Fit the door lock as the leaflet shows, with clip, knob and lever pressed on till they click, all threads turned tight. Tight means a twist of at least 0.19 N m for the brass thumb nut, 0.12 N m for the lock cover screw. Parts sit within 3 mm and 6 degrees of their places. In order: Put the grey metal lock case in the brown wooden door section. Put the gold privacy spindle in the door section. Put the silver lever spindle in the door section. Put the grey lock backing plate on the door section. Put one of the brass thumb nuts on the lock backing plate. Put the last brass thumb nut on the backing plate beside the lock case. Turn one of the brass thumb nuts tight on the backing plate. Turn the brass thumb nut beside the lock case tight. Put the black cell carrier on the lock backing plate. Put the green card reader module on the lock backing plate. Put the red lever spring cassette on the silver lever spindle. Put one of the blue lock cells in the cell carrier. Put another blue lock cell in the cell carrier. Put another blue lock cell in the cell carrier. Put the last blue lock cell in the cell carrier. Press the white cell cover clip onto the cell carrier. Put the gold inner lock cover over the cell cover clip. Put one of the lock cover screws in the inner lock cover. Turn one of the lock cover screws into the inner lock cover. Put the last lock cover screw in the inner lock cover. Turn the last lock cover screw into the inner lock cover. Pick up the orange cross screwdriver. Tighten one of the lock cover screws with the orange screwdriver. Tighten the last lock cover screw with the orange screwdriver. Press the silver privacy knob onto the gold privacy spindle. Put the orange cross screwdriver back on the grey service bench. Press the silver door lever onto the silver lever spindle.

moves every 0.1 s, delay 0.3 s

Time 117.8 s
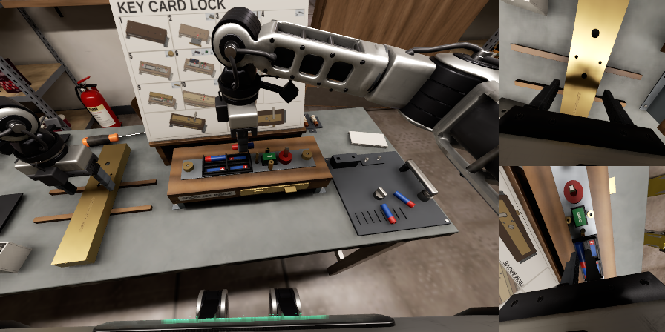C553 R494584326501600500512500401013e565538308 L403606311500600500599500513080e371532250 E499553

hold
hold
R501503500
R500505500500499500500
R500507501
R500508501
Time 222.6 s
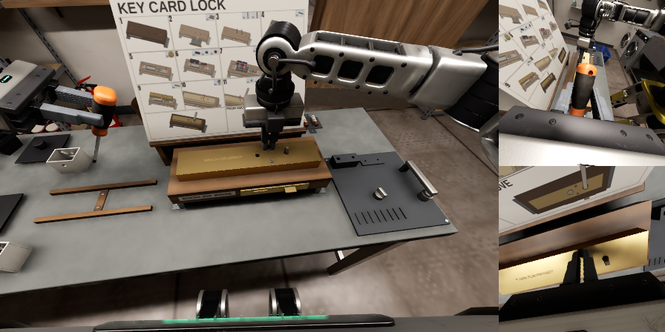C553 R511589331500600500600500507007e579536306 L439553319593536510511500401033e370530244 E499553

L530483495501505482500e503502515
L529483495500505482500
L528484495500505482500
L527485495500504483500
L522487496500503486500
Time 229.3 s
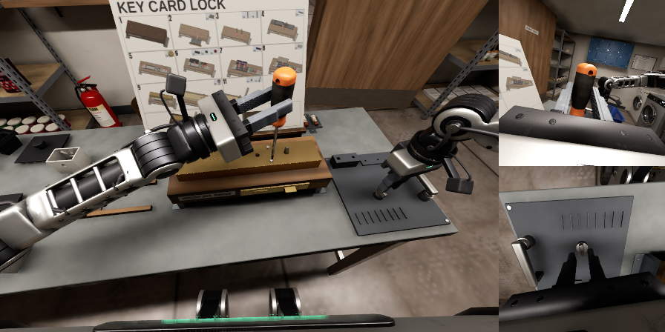C553 R586607313500600500405500470022e626536256 L514547320589479541542501409033e401576270 E499553

L499503501500491500500e517516485
L500505501500496500500
L500506500
L501505499500504499500
L501505500499508500500
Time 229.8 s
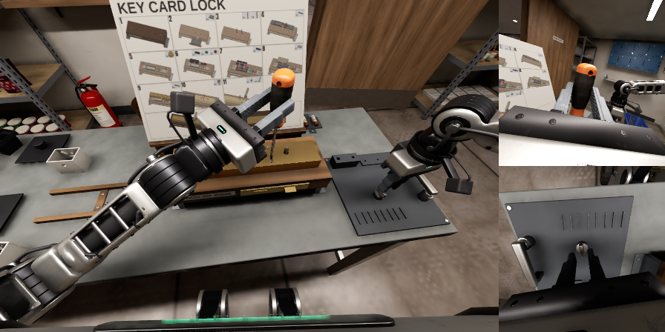C553 R586607313500600500405500470022e626536256 L513548321576479561563502422033e414592258 E499553

L501504500500513501500
L501504500500517501500
L501503500499519501500
L500503500499519501500
L500503500499519501500
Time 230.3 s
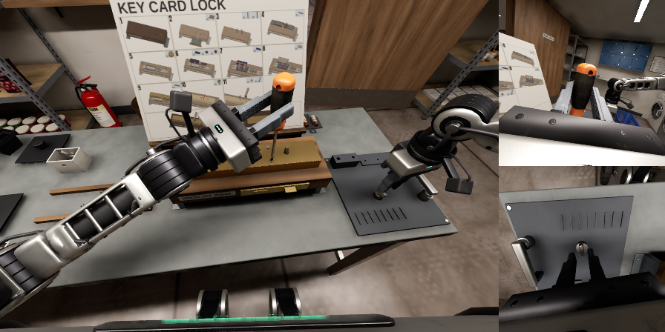C553 R586607313500600500405500470022e626536256 L514549321584477549551502414033e408587262 E499553

L499503500500519501500
L499503500500519501500
L499503500500519501500
L499503500500520502500
L500503500501520502500
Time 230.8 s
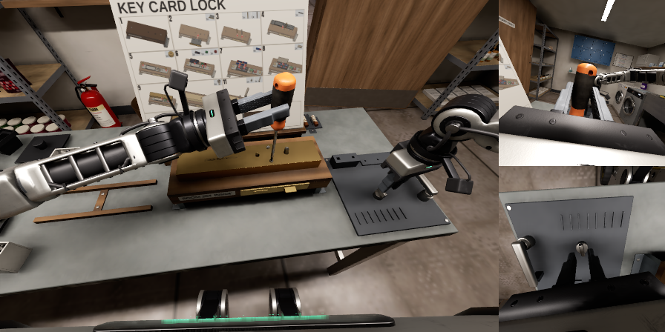C553 R586607313500600500405500470022e626536256 L514549320596477518519501402033e397564278 E499553

L499503500501520502500
L499503500501519501500
L499503500501519501500e521488519
L500503499501520500500
L500503499502519500500
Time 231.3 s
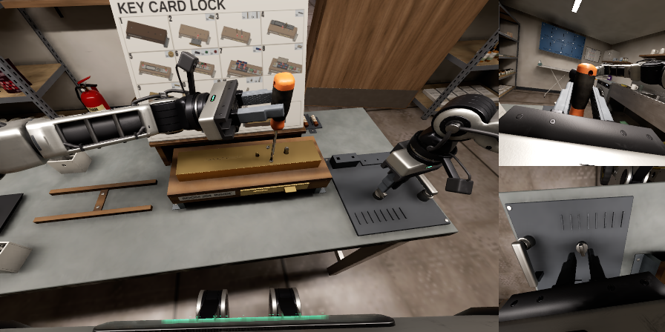C553 R586607313500600500405500470022e626536256 L514549320596478484484500401033e400551289 E499553

L499503499502517501500
L499503500502511501500
hold
hold
R499504500500499500500 L500500501501499500500
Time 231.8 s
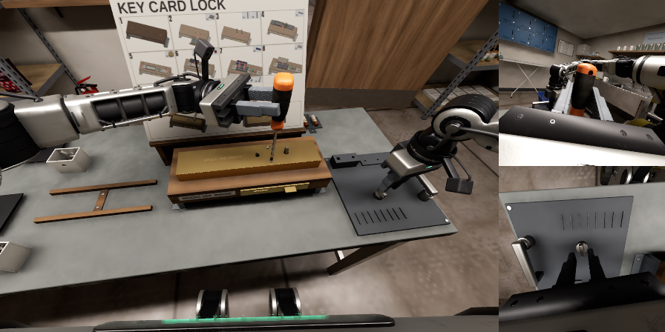C553 R586607313500600500405500470022e626536256 L514549320587478456455500411033e411547297 E499553

R499509500500498500500 L500496501501495500500e493496498
R500512500 L500493503501491500500e487494495
R500512500 L500490506501488500500
R500511500 L500495507501486500500
R500509500 L500498508500483500500
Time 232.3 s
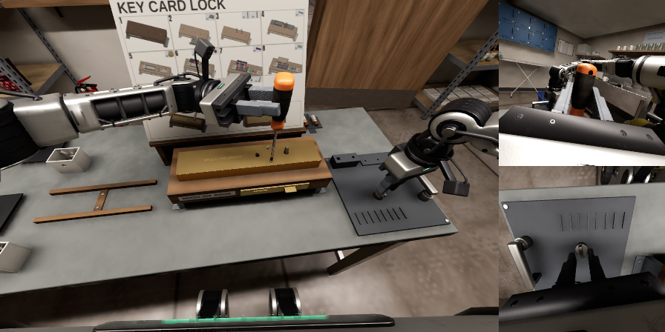C553 R586610313500600500405500469022e626537256 L514548320589478459458500409033e411546297 E499553

R500505500 L500499508500482500500
R500502500 L499499508500482499500
L499499509500482499500
R500500500500500500478 L499500509500481500500
L499500509500482500500
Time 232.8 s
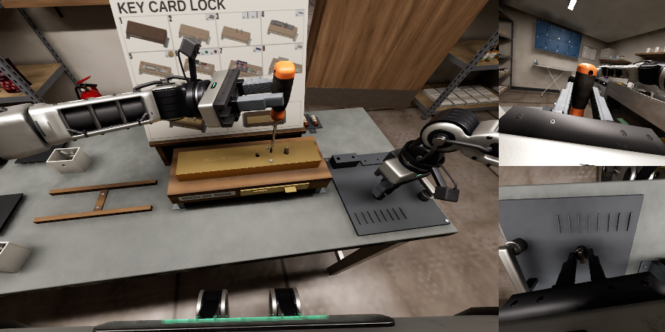C553 R586614313500600500405500469022e626538257 L514546324597479486486502401033e403547292 E499553

L498500508500482500500
L498499509500482500500
L498500508500482500500
L498502507500485499500
L498503505500488499500
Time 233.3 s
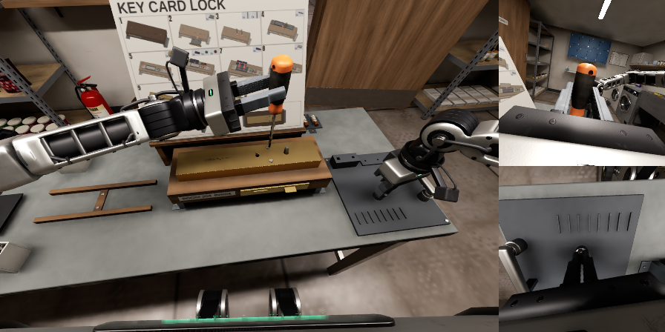C553 R586614313500600500405500469007e626538257 L513546328596479519520502402033e397556284 E499553

L499502503500493500500
hold
hold
L500500500
L500500500500499499500
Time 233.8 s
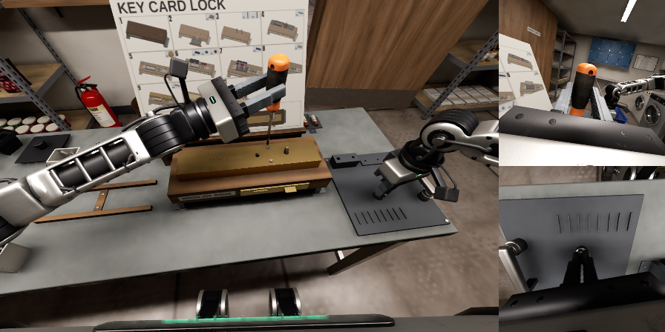C553 R586614313500600500405500469007e626538257 L512547331590479539540502408033e400570276 E499553

L501500500500494499500
L501499500500488499500
L500499500500483499500e530544473
L499500500500481499500
L499501501500481500500
L499500501500481500500
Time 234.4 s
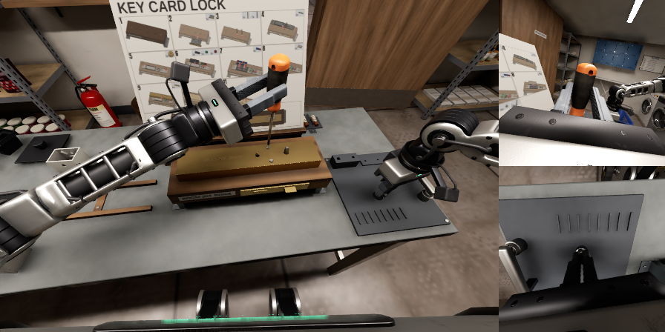C553 R586614313500600500405500469007e626538257 L513547331586478546548501412033e404577273 E499553

L499499501500481500500
L499500501500482499500
L499501501500486499500e533513478
L499503500500492500500
L500505500500497500500
